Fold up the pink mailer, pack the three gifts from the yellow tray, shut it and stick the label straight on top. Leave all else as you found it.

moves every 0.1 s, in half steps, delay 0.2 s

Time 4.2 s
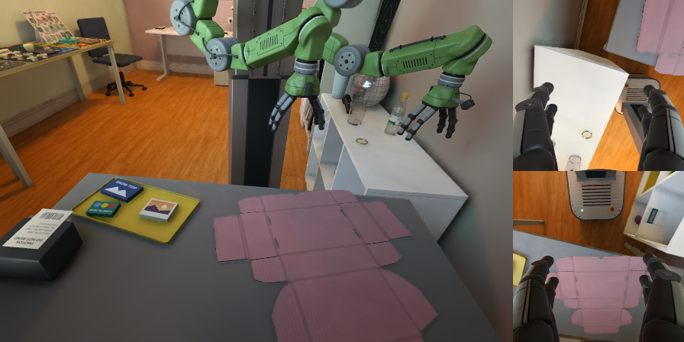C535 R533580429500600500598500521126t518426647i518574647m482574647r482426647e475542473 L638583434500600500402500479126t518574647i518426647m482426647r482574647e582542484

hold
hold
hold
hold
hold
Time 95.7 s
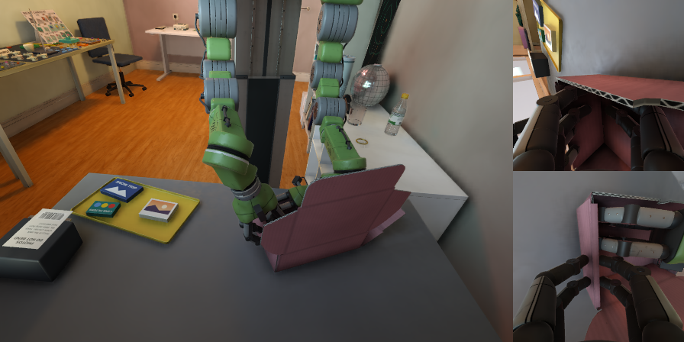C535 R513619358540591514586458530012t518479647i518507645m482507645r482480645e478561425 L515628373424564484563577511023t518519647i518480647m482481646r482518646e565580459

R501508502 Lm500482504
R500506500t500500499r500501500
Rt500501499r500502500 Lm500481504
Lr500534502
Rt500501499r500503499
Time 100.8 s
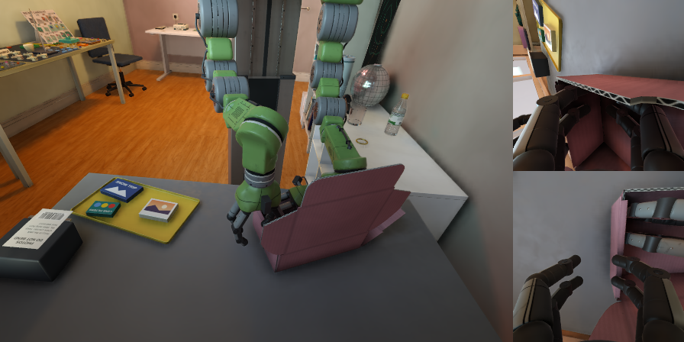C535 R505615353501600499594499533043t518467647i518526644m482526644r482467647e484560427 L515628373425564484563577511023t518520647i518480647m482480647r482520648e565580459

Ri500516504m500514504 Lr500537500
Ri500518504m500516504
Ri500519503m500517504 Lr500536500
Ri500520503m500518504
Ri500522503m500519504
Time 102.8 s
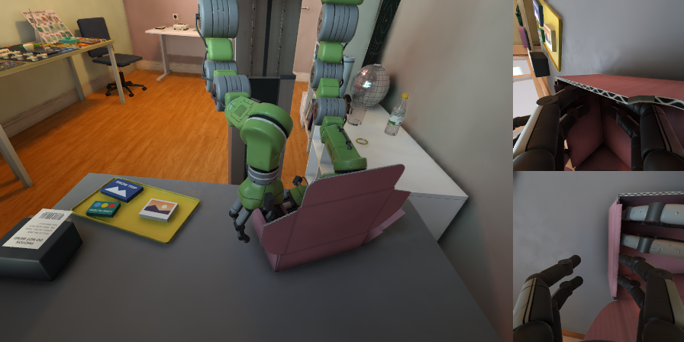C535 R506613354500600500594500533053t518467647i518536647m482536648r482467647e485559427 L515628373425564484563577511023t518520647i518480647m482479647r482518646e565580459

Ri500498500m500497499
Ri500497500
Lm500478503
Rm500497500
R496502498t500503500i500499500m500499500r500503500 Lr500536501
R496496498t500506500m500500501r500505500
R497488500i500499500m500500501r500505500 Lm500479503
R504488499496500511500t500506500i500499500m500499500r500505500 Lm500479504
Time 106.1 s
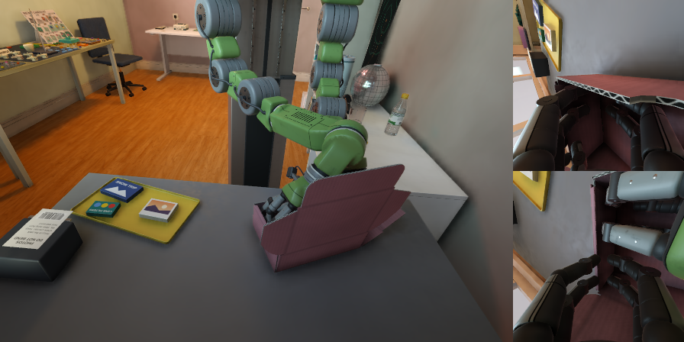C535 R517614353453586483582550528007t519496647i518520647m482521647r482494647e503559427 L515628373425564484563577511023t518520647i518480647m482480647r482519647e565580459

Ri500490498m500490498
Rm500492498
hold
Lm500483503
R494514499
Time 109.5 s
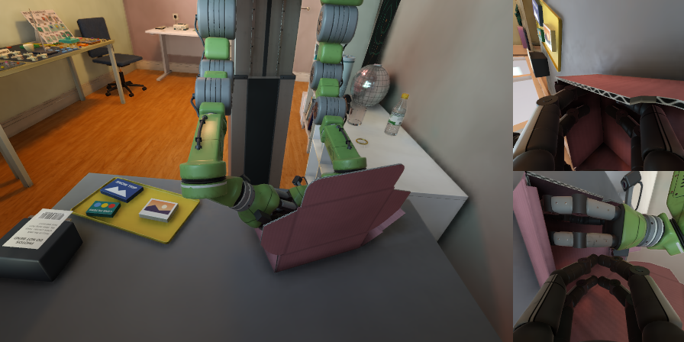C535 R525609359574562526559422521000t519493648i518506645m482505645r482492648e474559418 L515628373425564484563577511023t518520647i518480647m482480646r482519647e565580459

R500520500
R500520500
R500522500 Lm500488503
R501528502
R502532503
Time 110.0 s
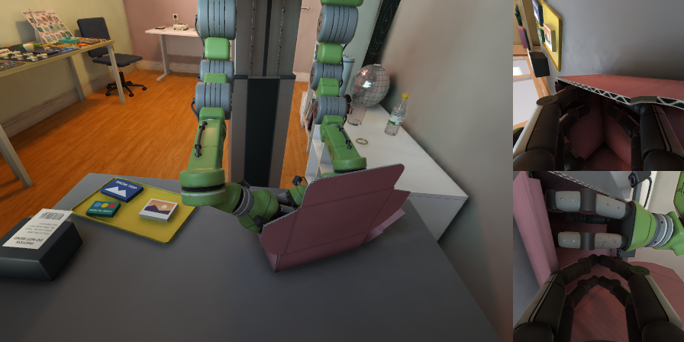C535 R525613358575562525558421521000t519493648i518506645m482506645r482494647e474562418 L515628373425564484563577511023t518520647i518480647m482480646r482519647e565579459

R502536503
R502536503 Lm500486504
Lr500529502
hold
R504534505507496492500 Lr500528502
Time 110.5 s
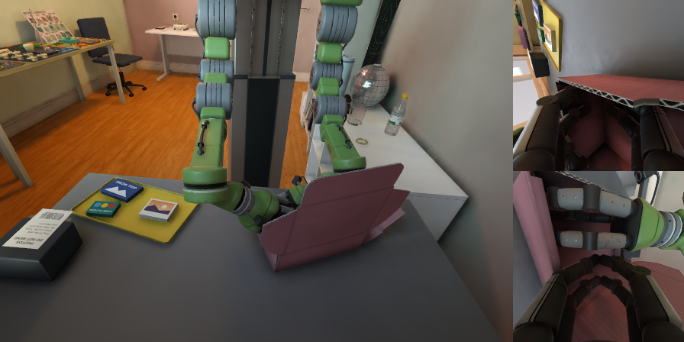C535 R525614358573565523561424522000t519496647i518508646m482509646r482497647e474562419 L515628373425564484563577511023t518520647i518480647m482482647r482520647e565579458

Lm500485503
Lr500527502
R504530505 Lm500484503
R502516503 Lr500526502
R498496501
R492490499 Lm500484502
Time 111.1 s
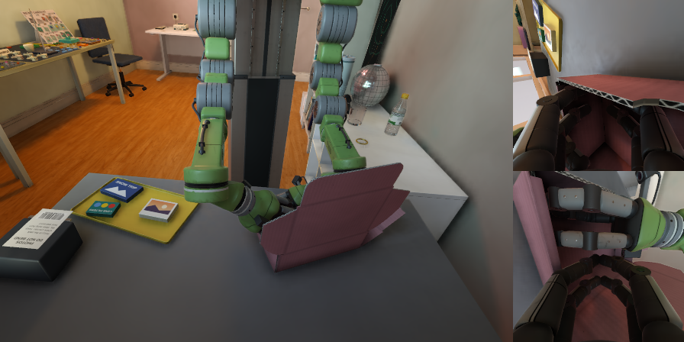C535 R525614358572565523562424522000t519496647i518508646m482509646r482497647e474562419 L515628373425564484563577511023t518520647i518480647m482482647r482521647e565579458

R482490496 Lr500527502
R483498498
R492508499
R500520500
R503528500 Lm500487502
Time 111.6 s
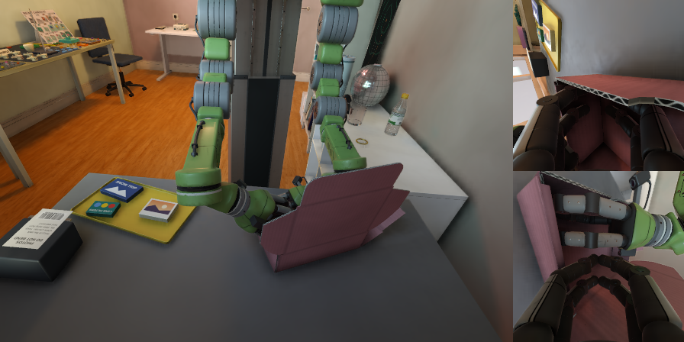C535 R523612358574562526559422521000t519494648i518507645m482506645r482493647e473561417 L515628373425564484563577511023t518520647i518480647m482479647r482518647e565579459

R505534504 Lr500528501
R506538505
R508540507
R508540507 Lm500486503
R508540507
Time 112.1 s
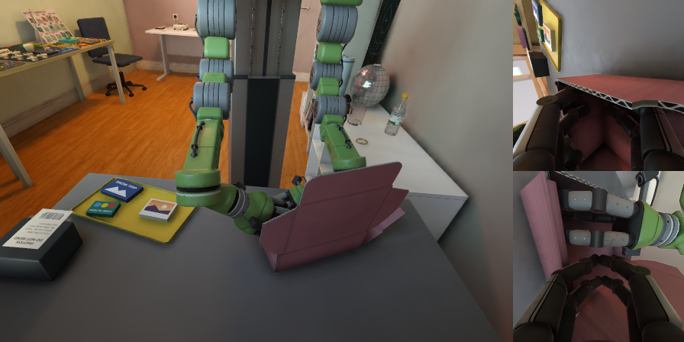C535 R523614357574563524559423522000t519496647i518508646m482511647r482499646e473562417 L515628373425564484563577511023t518520647i518480647m482481646r482520647e565579458

Lr500526502
hold
Lr500525502
Lt500502500i500498500m500483503r500527501
R504522505504498495500 L500514507504500502500t500508500i500492500m500476502r500534499
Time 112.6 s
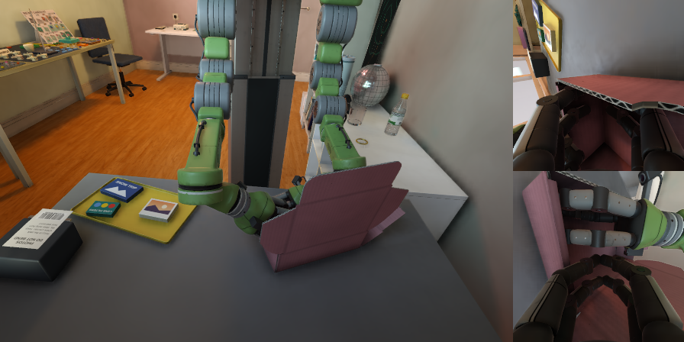C535 R523614357572565523561424522000t519497647i518509646m482512647r482501645e473562417 L515628373425564484563577510023t518520647i518480647m482481646r482520647e565579458

R501502502502500499500 L508500507503500500500t500513500i500487500m500468501r500541497
R502490499500500497500 L523474508506494491500t500516500i500484500m500461499r500548495e503498518
R501482494 L540448510510488480500t500516500m500463498r500546494e502488516
R499478496 L550430513512484473500t500508500m500470497r500536494
R500476500500500497500 L554422515513484470500t500502500m500493499r500514497
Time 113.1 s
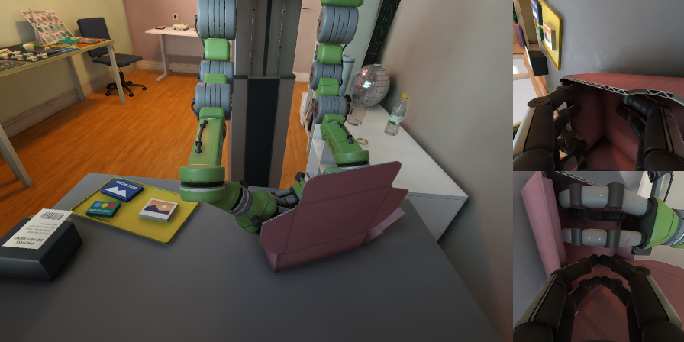C535 R523613357572566523562425523000t519494648i518507646m482508646r482495647e474562419 L519624373428568483566574513051t518534647i518467647m482459647r482544646e566579461

R501484502 L566430518512486469500m500515501r500480503
L582444523511490472500i500499500m500521502r500471505
R502500503 L599464526509494476500t500499500m500518501r500473504
R502500503 L609478529507498480500
R522504509499500506500 L612488533508500481500
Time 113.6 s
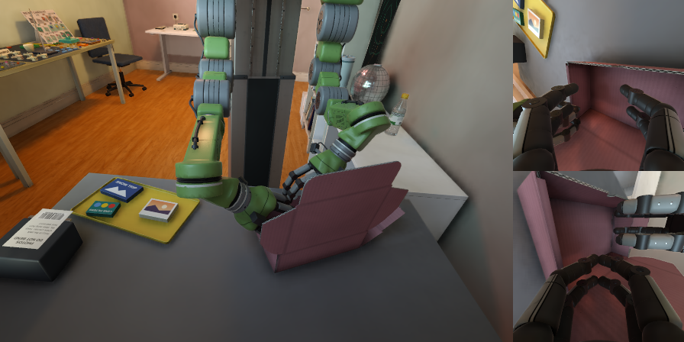C535 R523609356573565523561424522000t519494648i518507646m482506645r482492647e473559418 L536608377449584482579554528060t518539647i518463647m482455647r482548646e567572464

R543508518497498512500 L612490533508500481500r500497500
R561512525496498515500 L612490533508500481500
R564512525495498516500 L612488533506500481500
R560520523496500515500 L614490535507500480500
R553528521498500514500 L612490533508500481500
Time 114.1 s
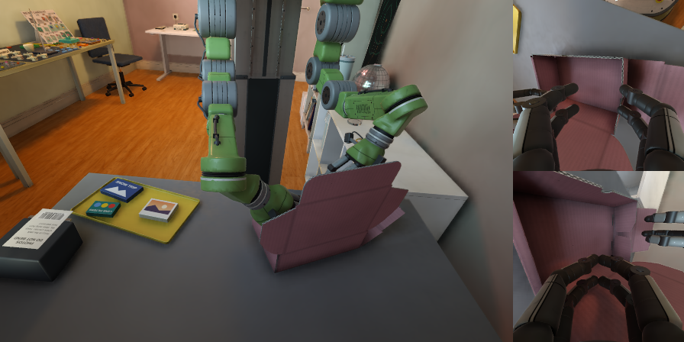C535 R532611359567571523566429524000t519494648i518507646m482506645r482492647e478560420 L564605384462592487586540531060t518538647i518462646m482462647r482538647e572567466

R536544515499500508500 L611488532508500481500
R522556509498500504500 L611490532506500481500
R509562506 L611496535507500482500
R506560505 L608502537506500485500
R505552504 L603520541
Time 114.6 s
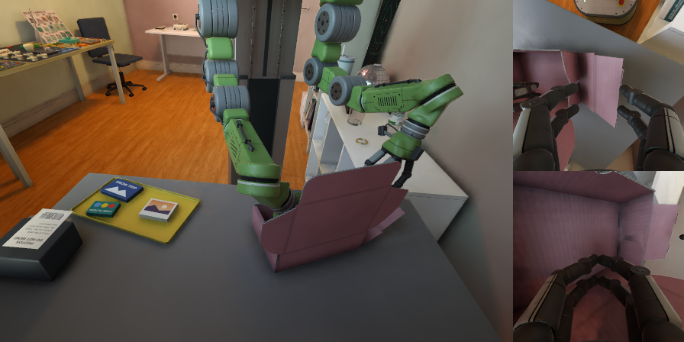C535 R542622362560577522572436526000t519494648i518507646m482506645r482492647e484564423 L593603392477597492591525532060t518538647i518462646m482462647r482538647e579563466

R504542505 L595536544500500497500
R502524503 L564532532498500501500
L528514514
hold
hold
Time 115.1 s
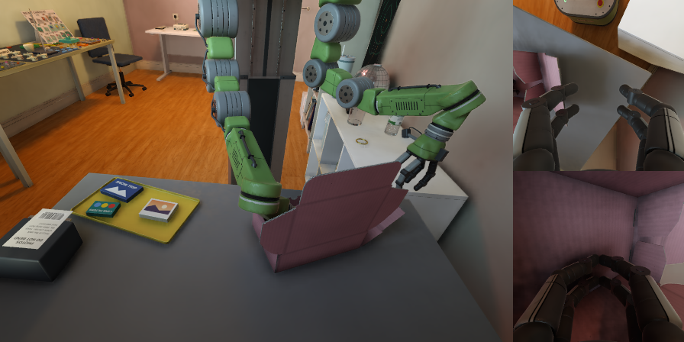C535 R543631362561577521572436526000t519495647i518508646m482507645r482494647e485568422 L615608400480598493592522532060t518538647i518462646m482462647r482538647e586565468

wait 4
L498500501
hold
L498500501
hold
hold
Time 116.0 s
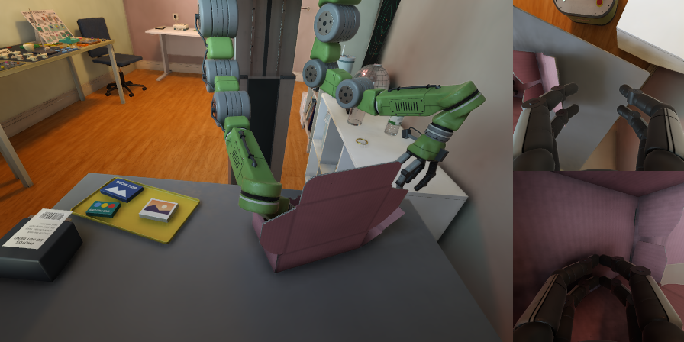C535 R543631362561577520572436526000t519496647i518508646m482508645r482495646e485568422 L615609401480598493592521533060t518538647i518462646m482462647r482538647e586565468

R501514504 L484532505499498506500
R501518504 L464558509496498511500
R501518504 L444548502495498514500
L432512489494500512500
L424482479496500511500
L416476475497500510500i500493501
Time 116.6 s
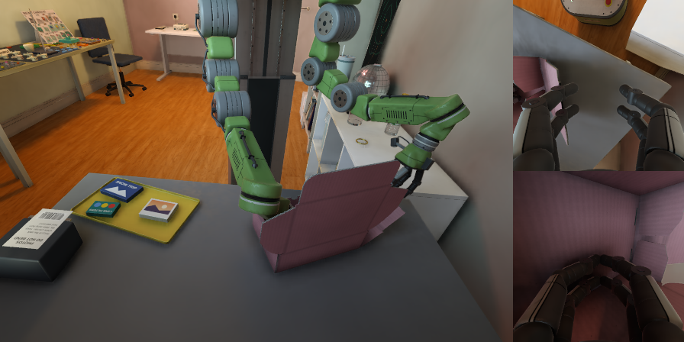C535 R544631361561577520572436526000t519497646i518509646m482509646r482496646e485568421 L607616401474596491590528533057t518538647i518465646m482462647r482538647e584570471

L412482469499500508500i500489502m500493501
L410496467499500506500i500486502m500491501
L414510469i500488502m500491501
L424502472502500496500i500495501m500496500
L436492475505498486500i500501500m500499500
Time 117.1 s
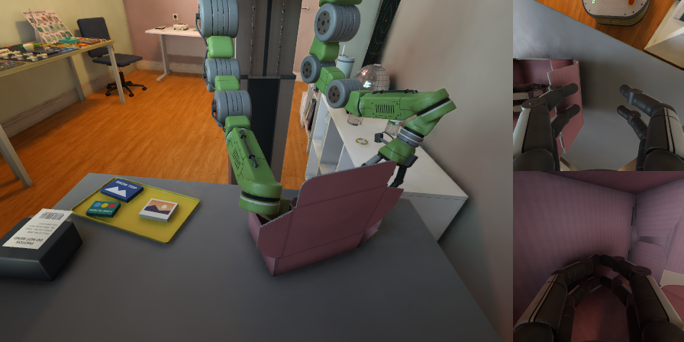C535 R544632361561577520572436526000t519498646i518509646m482509646r482497646e486567421 L587611395466593488588536532061t518538647i518461647m482462647r482538647e579567471

L446490481508500477500i500504500m500502500
L451494481512500469500
L455498483514500465500
L455508483512500466500m500501500
L455520483510500473500
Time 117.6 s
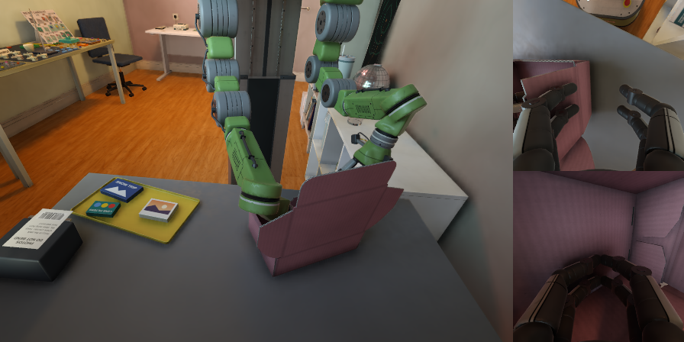C535 R544632361561577520572436526000t519498646i518510646m482509646r482497646e485568421 L573610390483598494592518534061t518538647i518461647m482462647r482538647e572567468

L463538488507500482500i500499500m500498500
L474550492i500496500m500495500
L486538495i500493501m500493501
Li500493501m500497500
Lm500499500
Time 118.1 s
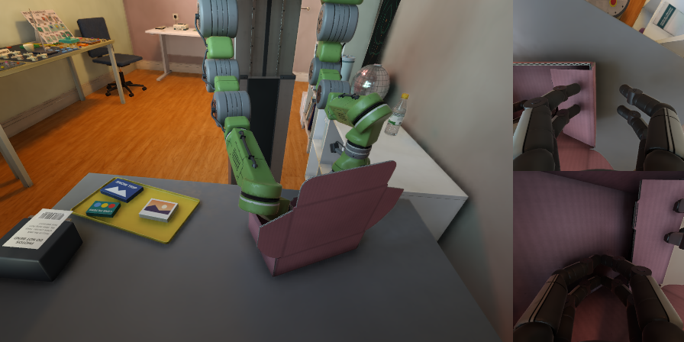C535 R544632361561577520572436526000t519498646i518510646m482509646r482497646e485568421 L564616387500600500594500535058t518538647i518464646m482463646r482538647e566567462

Lm500501500
Lt500499500r500499500
L502512503498500501500t500495500i500504500m500505500r500495500
L502520503492500503500i500505500
L502528503486498505500t500495500m500505500r500495500
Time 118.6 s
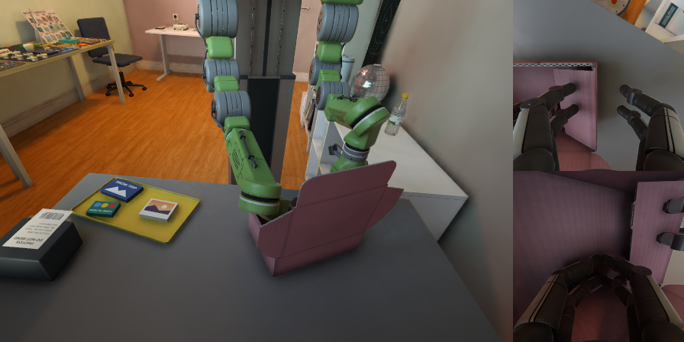C535 R544632361561577520572436526000t519498646i518510646m482509646r482497646e485568422 L564617386500600499594500534062t518538647i518459647m482461646r482538647e566568462

L504530505486498505500t500495500i500499500m500499500r500495500
L504532505486500505500t500495500r500495500
Re500502497 L504532505486500505500t500495500r500495500e504536532
L504530505485498506500t500495500r500495500
L504528505488498507500t500495500i500501500r500495500
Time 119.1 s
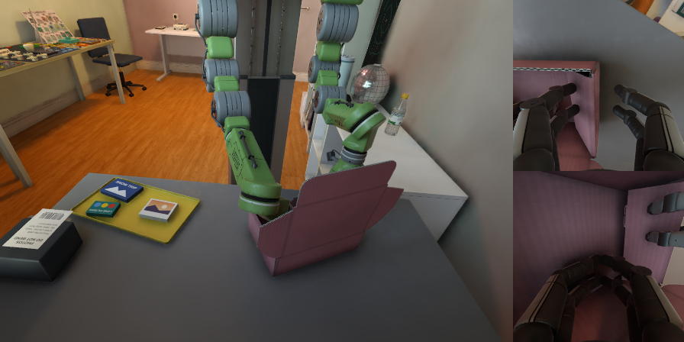C535 R544632361561577520572436526000t519498646i518510646m482509646r482497646e485568421 L564623386495599488593509535054t518529647i518459646m482462646r482531647e567573469

L505522504491500504500t500495500i500501500r500495500
Lt500495500r500495500
Lt500495500i500501500m500500501r500495500
L503504500t500495500r500495500
L501506502t500495500i500501500r500495500
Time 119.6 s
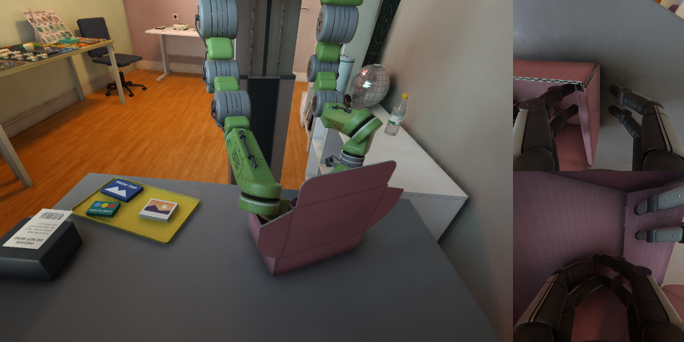C535 R544632361561577520572436526000t519498646i518510646m482509646r482497646e485568421 L564627387491598480593515534048t518522647i518458646m482461646r482524647e567579475

R500514507 Lt500495500m500501500r500495500
R508484507505500494500 Lt500495500i500501501m500500499r500495500
R519440508506500485500 L503504500t500495500r500495500
R527406510508502477500e495484506 Lt500495500i500501500r500495500
R530396513508500474500e495484504 L500500503t500495500i500501500r500495500
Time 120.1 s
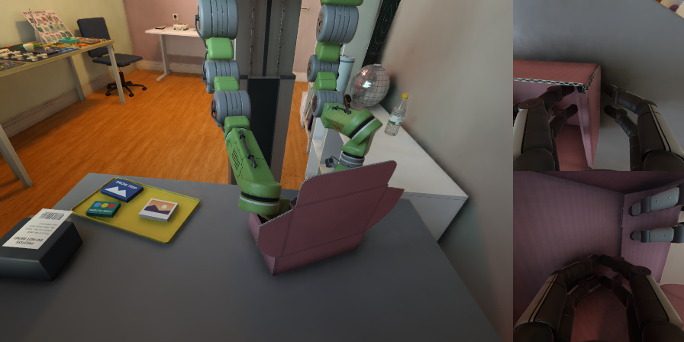C535 R545630362563575521571434525000t519495647i518508646m482508646r482494647e485567422 L564628387491598480593515534041t518514647i518457647m482460647r482516647e567579475

R543414521509500476500 L498500504t500501500i500500499r500495500
R563436528510500477500 L500502503r500495500
R581464535509500478500 Lr500495500
R589482536507500480500 Lt500491497i500511500m500510500r500490496
R593492538507500482500 Lt500482492i500526497m500525496r500478488
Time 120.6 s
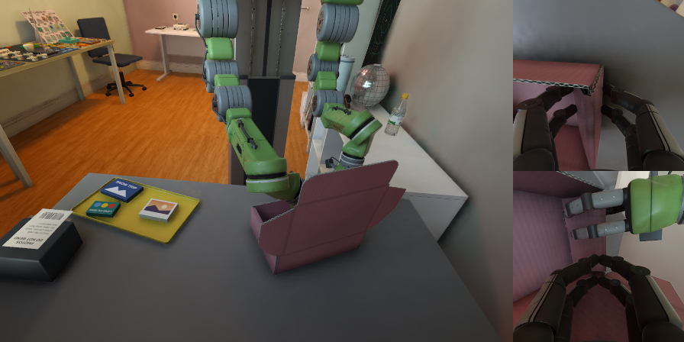C535 R557608366576559525556420519000t519495647i518508646m482506645r482492647e486564424 L564628387491598480593515534041t518513647i518456646m482459646r482511647e567579475

R593492538507500482500 Lt500475487i500538491m500538490r500468479
R567494530505500486500 Li500533490m500534489
R529498516 L498498501t500484491i500529491m500530490r500475484
Li500527492
Li500523493m500526492r500477485
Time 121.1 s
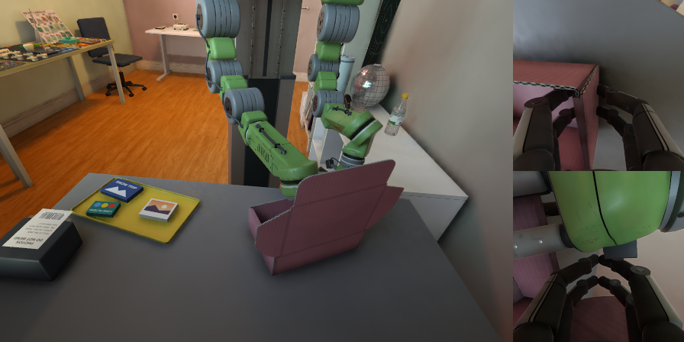C535 R578606374583547528545412515000t519495647i518508646m482506645r482492647e493566426 L564629387491598480593515534018t518502643i518468645m482470645r482502643e567579475

Lt500487492i500519494m500522493
Lt500491494i500514496r500482488
hold
Lr500483489
R500498503
R500496503 L500498503i500515495
Lt500492495
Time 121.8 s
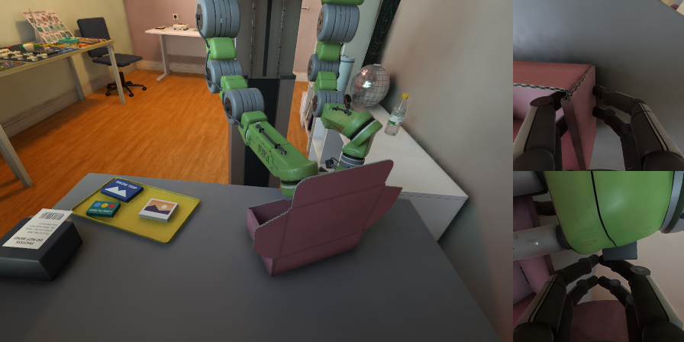C535 R578606374584547528544412515000t519495647i518508646m482506645r482492647e493567426 L564629387491598480593515534004t518497641i518477644m482477643r482497641e567579475

hold
hold
R494508499 Lr500484490
R489518496500502500500 L498500501
R490520497 L498502501m500519493
R497516500
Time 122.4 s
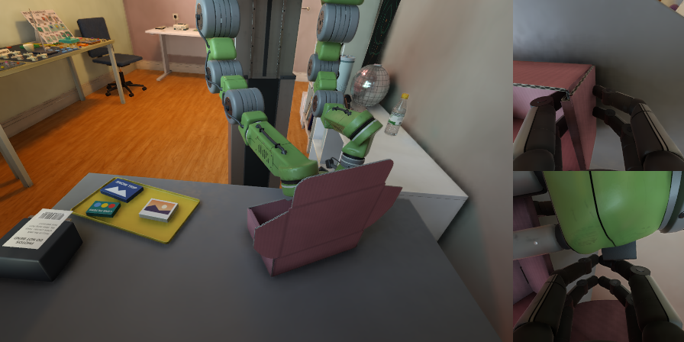C535 R578606374584547528544412515000t519495647i518508646m482506645r482492647e493567426 L564628387491598480593515534004t518498641i518477644m482478643r482497641e567579476

R500518503 L500502503
R501520504 L500502503i500516494
R501524504
R501528504 L498502501t500493496
R502530506 Lr500484490
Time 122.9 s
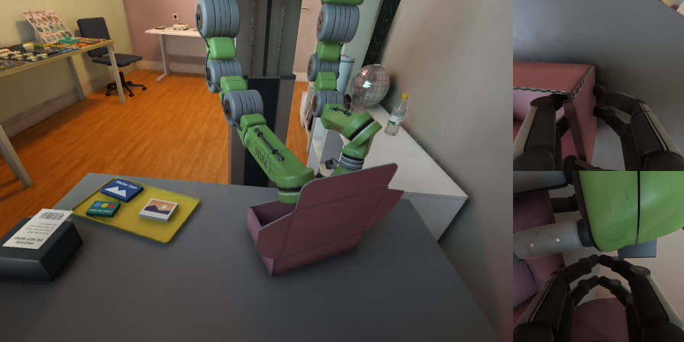C535 R577610373584547527544412515000t519495647i518508646m482507645r482495647e493568426 L564629387491598481593515534004t518498641i518478644m482478643r482498642e567579476

R504532505 L500502500
hold
Lr500485491
hold
hold
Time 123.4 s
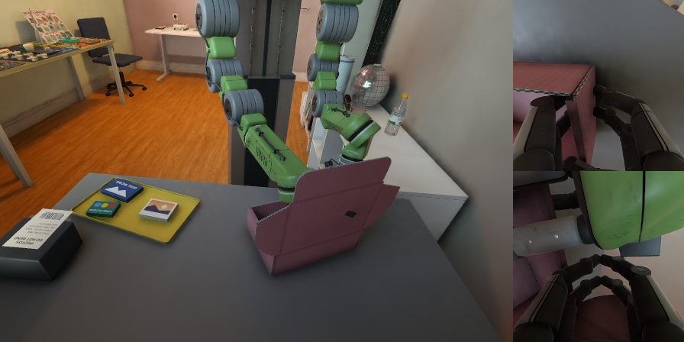C535 R577612373583549526546413516000t519497647i518509646m482510646r482498646e494568425 L564630387492598480593515534004t518498641i518478644m482478644r482498642e567579475

R503530508 L500502500
R503532508 L500508500m500519492
R503532508
Lr500486492
hold
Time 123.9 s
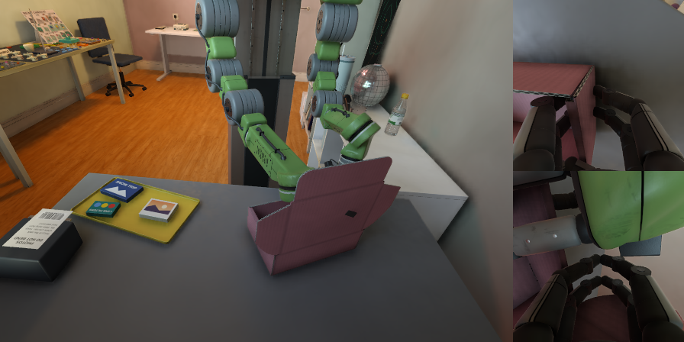C535 R577612373583549525547413516000t519497647i518509646m482510646r482498646e494568425 L564630387492598480593515534004t518498641i518478644m482478643r482498642e567580475

hold
R502530506507498492500 Lt500497498i500508497m500510496r500493496
R502530506507498490500 Lt500499500i500501500m500501500r500499500
R499530506508498487500 Lt500501500i500499500m500499500r500501500
R499528506508496487500 Lt500502500i500499500m500499500r500501500
R499528506508496487500 L499504498t500502500i500498500m500498500r500502500
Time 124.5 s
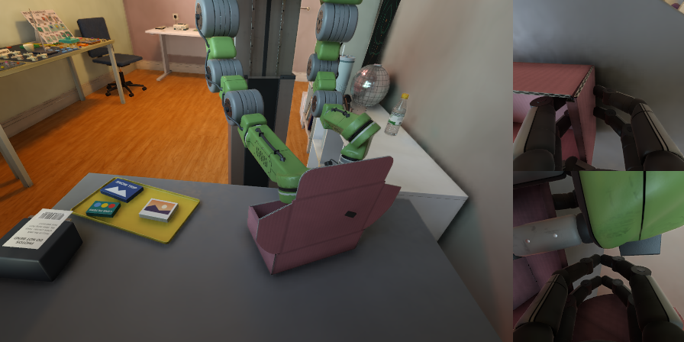C535 R577612373584547526545412515000t519497647i518509646m482511647r482499646e494568425 L564630387492598480593515534006t518498642i518477644m482477644r482499642e568580475

R499528506509498488500 L499500498t500503500i500498500m500498500r500502500
R499528506509498488500 L500496497t500518502i500490501m500490501r500517502
R500528507507498490500 Lt500526504i500486502m500486502r500530503
R500530507506498491500 Li500488502m500488502r500526503
Li500494501m500494501r500515502
